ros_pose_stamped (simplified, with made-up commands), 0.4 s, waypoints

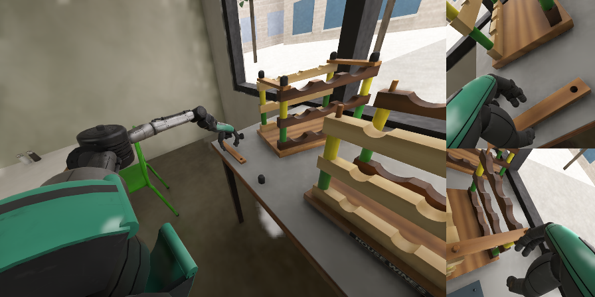R 496 -247 1112, 1 -1 -100, 90 43 0, 41, tips 14 19 125, 24 75 125, 6 74 125, -10 40 66, -21 39 60. L 548 574 797, 0 0 -100, -97 24 0, 44, tips 15 -17 124, 24 -76 125, 6 -76 125, -10 -41 66, -21 -39 60. Base. Head 50 24. Camera 173 71 1204, 46 70 -55, 74 -64 -19
right_pose: {position: {x: 0.4959, y: -0.2469, z: 1.1117}, orientation: {x: 0.533, y: 0.846, z: -0.001, w: 0.005}}
right_gripper: {position: 0.0409}
right_thumb: {thumb_x: 0.0145, thumb_y: 0.0188, thumb_z: 0.1246}
right_index: {index_x: 0.0239, index_y: 0.0750, index_z: 0.1252}
right_middle: {middle_x: 0.0058, middle_y: 0.0745, middle_z: 0.1251}
right_ring: {ring_x: -0.0098, ring_y: 0.0401, ring_z: 0.0660}
right_little: {little_x: -0.0213, little_y: 0.0388, little_z: 0.0596}
left_pose: {position: {x: 0.5484, y: 0.5743, z: 0.7966}, orientation: {x: 0.616, y: -0.788, z: 0.002, w: 0.001}}
left_gripper: {position: 0.0438}
left_thumb: {thumb_x: 0.0147, thumb_y: -0.0174, thumb_z: 0.1239}
left_index: {index_x: 0.0240, index_y: -0.0761, index_z: 0.1253}
left_middle: {middle_x: 0.0061, middle_y: -0.0762, middle_z: 0.1251}
left_ring: {ring_x: -0.0097, ring_y: -0.0406, ring_z: 0.0657}
left_little: {little_x: -0.0213, little_y: -0.0389, little_z: 0.0597}
base: {forward: 0.0000, left: 0.0000, turn_left: 0.000}
head: {pan: 0.871, tilt: 0.427}

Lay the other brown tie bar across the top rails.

right_pose: {position: {x: 0.4961, y: -0.2472, z: 1.1113}, orientation: {x: 0.533, y: 0.846, z: -0.001, w: 0.005}}
right_thumb: {thumb_x: 0.0146, thumb_y: 0.0182, thumb_z: 0.1242}
right_middle: {middle_x: 0.0058, middle_y: 0.0748, middle_z: 0.1248}
right_ring: {ring_x: -0.0099, ring_y: 0.0404, ring_z: 0.0657}
right_little: {little_x: -0.0207, little_y: 0.0389, little_z: 0.0591}
left_pose: {position: {x: 0.5484, y: 0.5740, z: 0.7874}, orientation: {x: 0.624, y: -0.782, z: 0.000, w: 0.003}}
left_gripper: {position: 0.0352}
left_thumb: {thumb_x: 0.0152, thumb_y: -0.0257, thumb_z: 0.1235}
left_index: {index_x: 0.0235, index_y: -0.0723, index_z: 0.1253}
left_middle: {middle_x: 0.0061, middle_y: -0.0729, middle_z: 0.1246}
left_ring: {ring_x: -0.0098, ring_y: -0.0407, ring_z: 0.0653}
left_little: {little_x: -0.0209, little_y: -0.0390, little_z: 0.0594}
base: {forward: 0.0000, left: 0.0002, turn_left: 0.000}
